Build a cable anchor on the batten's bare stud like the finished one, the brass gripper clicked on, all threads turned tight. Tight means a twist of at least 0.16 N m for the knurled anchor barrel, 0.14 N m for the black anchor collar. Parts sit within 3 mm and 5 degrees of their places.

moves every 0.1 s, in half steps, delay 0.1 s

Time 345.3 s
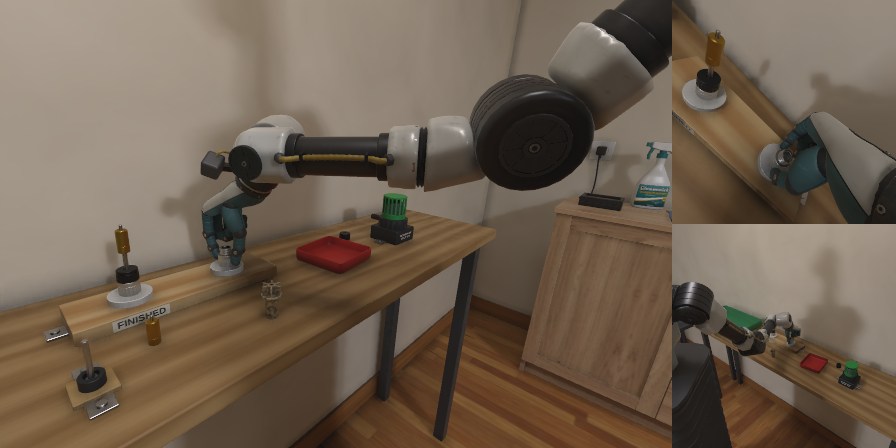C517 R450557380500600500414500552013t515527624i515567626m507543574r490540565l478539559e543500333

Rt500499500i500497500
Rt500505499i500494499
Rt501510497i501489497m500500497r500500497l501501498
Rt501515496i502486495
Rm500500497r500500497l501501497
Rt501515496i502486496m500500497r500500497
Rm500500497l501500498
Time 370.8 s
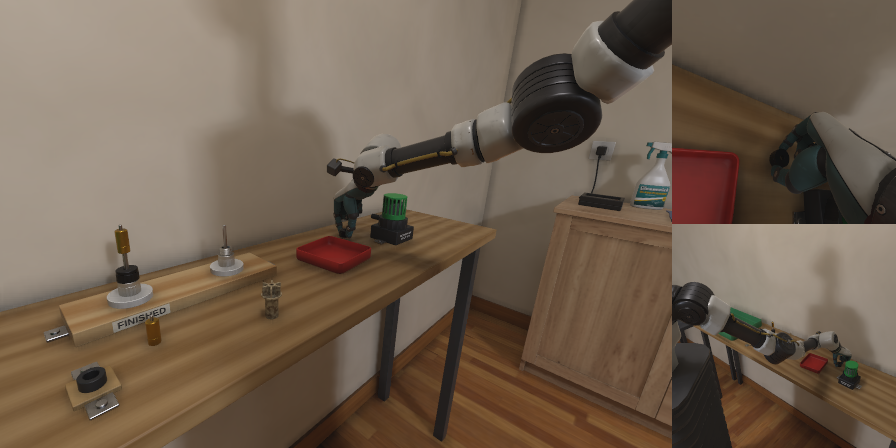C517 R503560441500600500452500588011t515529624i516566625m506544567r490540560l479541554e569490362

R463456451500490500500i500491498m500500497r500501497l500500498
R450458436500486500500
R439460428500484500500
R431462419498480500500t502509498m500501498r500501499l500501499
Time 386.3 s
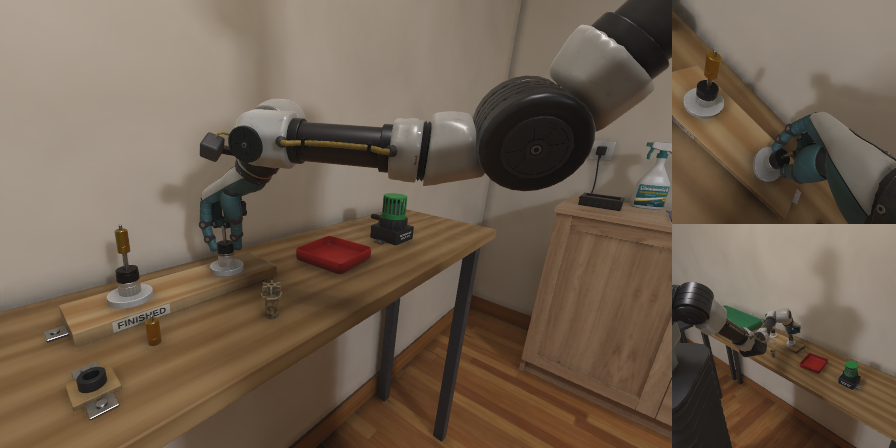C517 R450551380500600500414500552003t502534625i528559625m506544570r490541562l478541556e544500334

Rt511507498i493493497
Rt512508497i494493497
Rt511509497i494492497
Rt510511497i495491497
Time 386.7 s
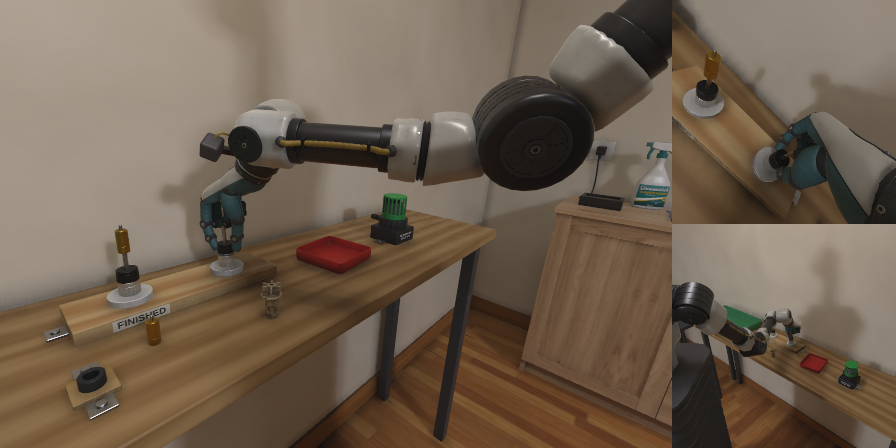C517 R450551380500600500414500552009t508530625i521564625m506544570r490541562l478541556e544500334

Rt509511497i496490497
Rt503499500i497501500
Rt502496499i499504500
Rt501495500i500505500
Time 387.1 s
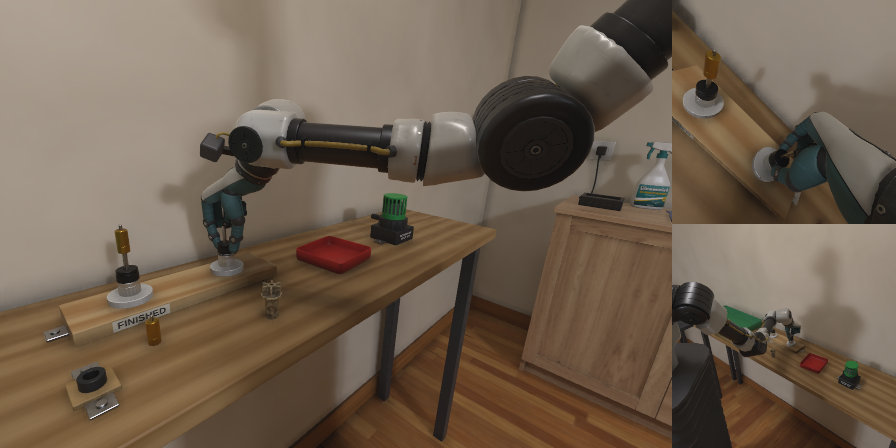C517 R450551380500600500414500552012t514528625i515566626m506544570r490541562l478541556e544500334

Rt497497500i503503500
Rt490500500i509500500
Rt485505500i514495500
Rt486508500i514493500
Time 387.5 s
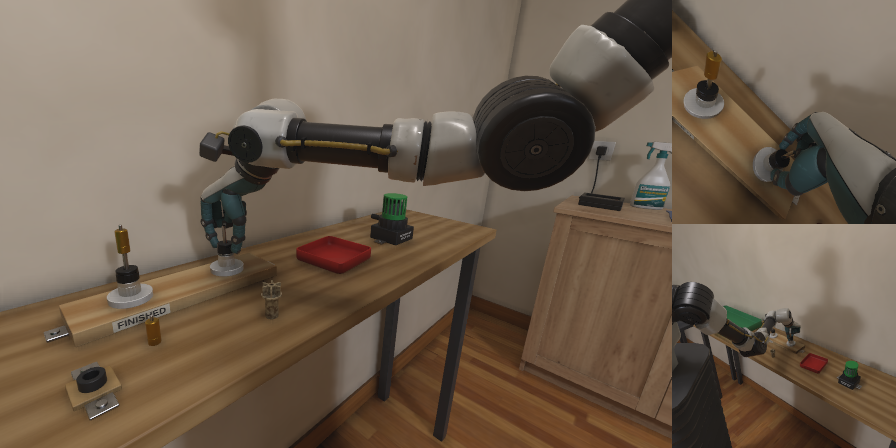C517 R450551380500600500414500552017t508525625i521569626m506544570r490541562l478541556e544500334

Rt493509500i507492500
Rt501510499i499491498
Rt508512499i494489497
Rt509511499i494489497
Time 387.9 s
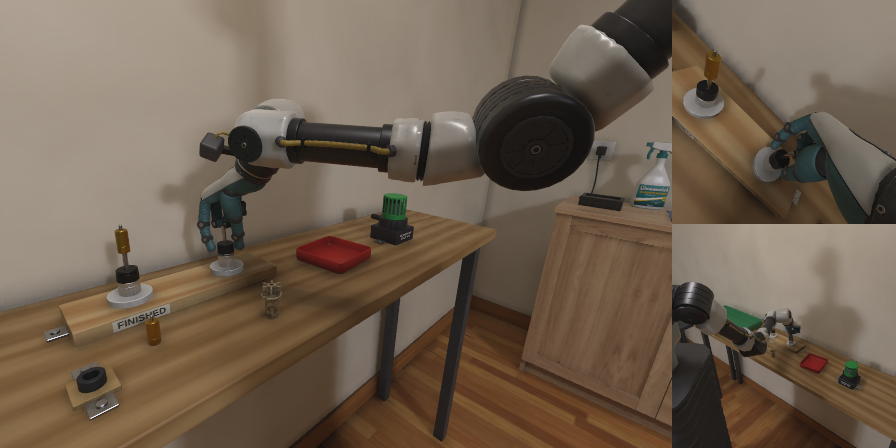C517 R450551380500600500414500552002t499535625i530559625m506544570r490541562l478541556e544500334

Rt510507499i495493498
Rt510506499
Rt511506498i495494497
Rt511507498i494494497
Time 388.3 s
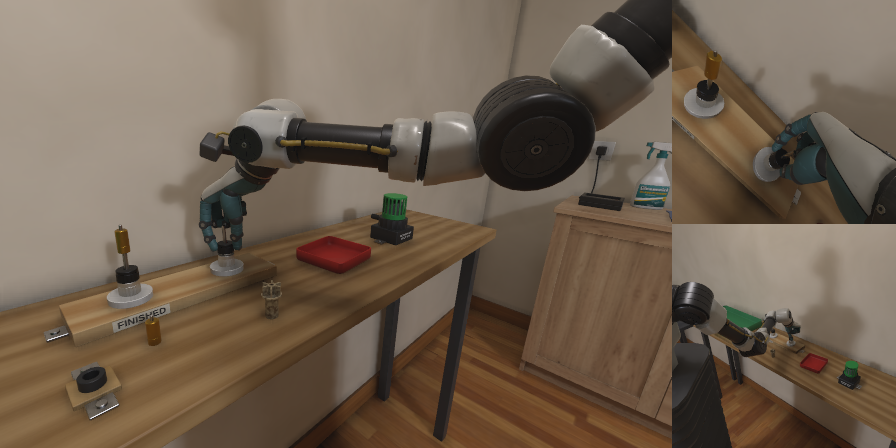C517 R450551380500600500414500552004t502533625i527560625m506544570r490541562l478541556e544500334

Rt511508498i493493497
R502496498t512509497i493493497
Rt511510497i494491497
Rt510511497i496491497
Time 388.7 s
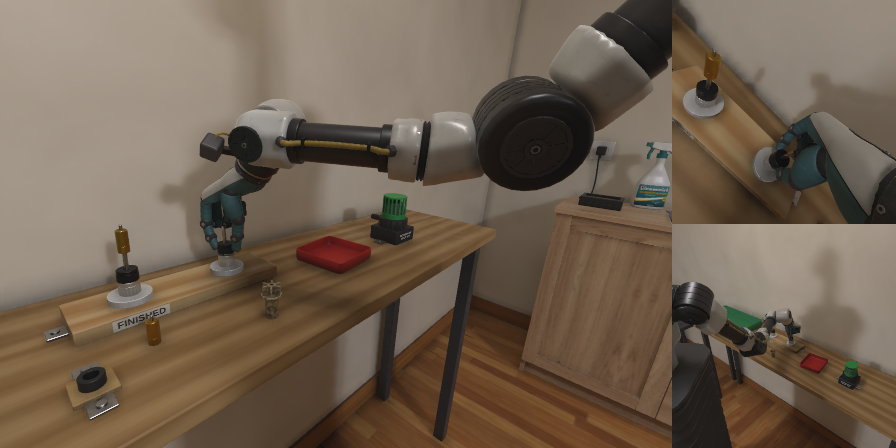C517 R450551380500600500414500552010t510529625i520564625m506544570r490541562l478541556e544500334

Ri498490497
Rt502498500i498503500
Rt500495499i499505500
Rt498496499i501505500
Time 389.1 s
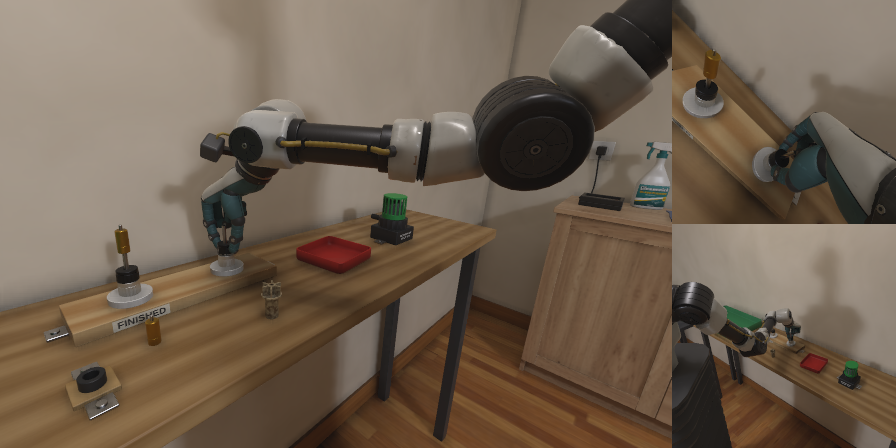C517 R450551381500600500414500552013t515528625i515566625m506544570r490541562l478541556e544500334

Rt493498500i507502500
Rt487503500i512497500
Rt485507500i514493500
Rt490509500i510492500
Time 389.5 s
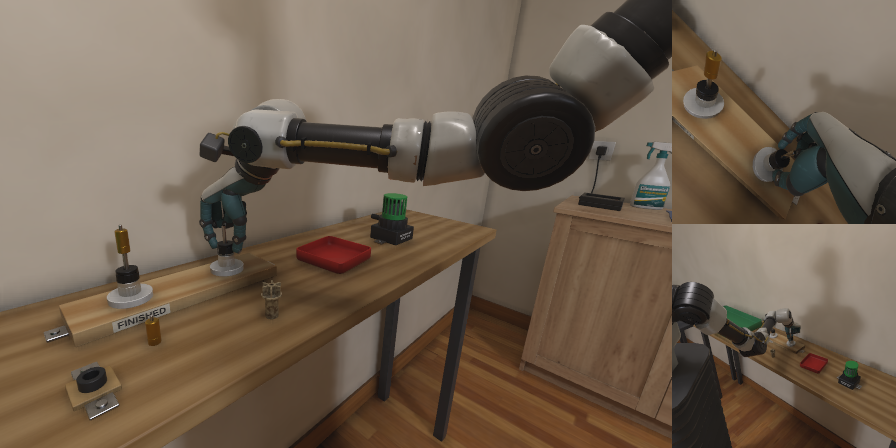C517 R450551380500600500414500552015t505526624i525568625m506544570r490541562l478541556e544500334

Rt498509500i502492499
Rt506511499i496490498
Rt509512499i493489497
Rt510507500i495492498
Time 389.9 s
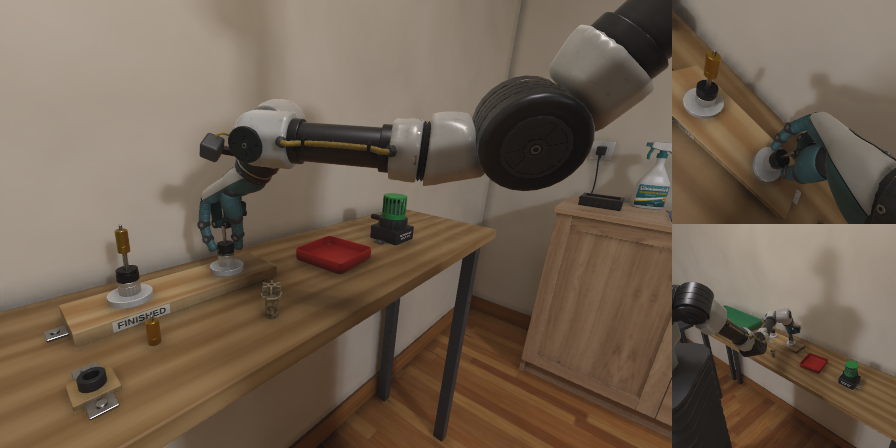C517 R450551380500600500414500552002t500535624i529559625m506544570r490541562l478541556e544500334

Ri495493498
Rt510507499
Rt511507498i495493497
Rt512508497i494493496
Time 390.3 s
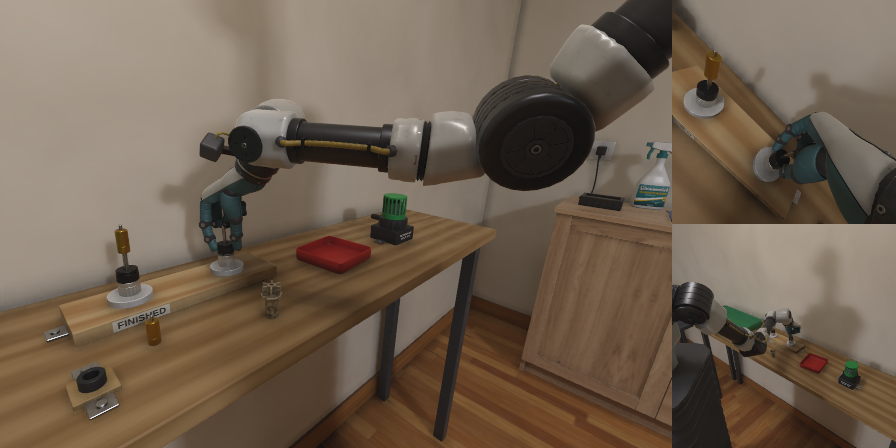C517 R450551380500600500414500552005t503533625i527560626m506544570r490541562l478541556e544500334

Rt512508497i493493497
Rt511510497i493492497
Rt510511497i494491497
Rt508512497
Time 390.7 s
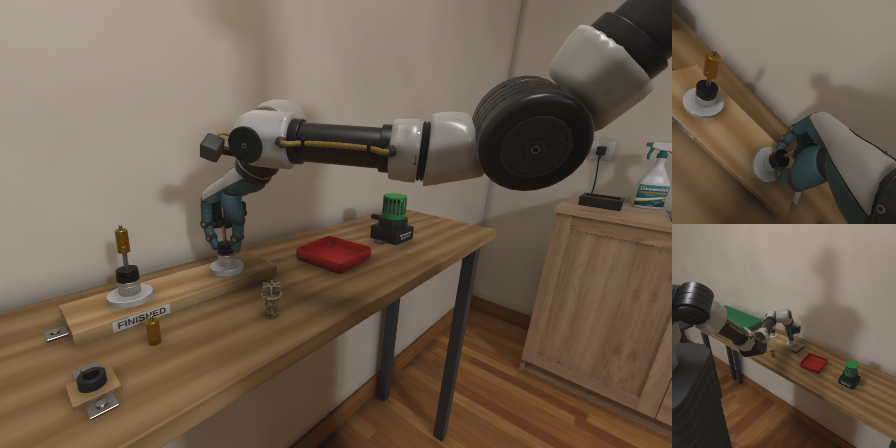C517 R450551381500600500414500552010t511529625i519564626m506544570r490541562l478541556e544500334

Rt503499499i498502500
Rt501496499i500505500
Rt499495499i500505500
Rt495497500i504503500
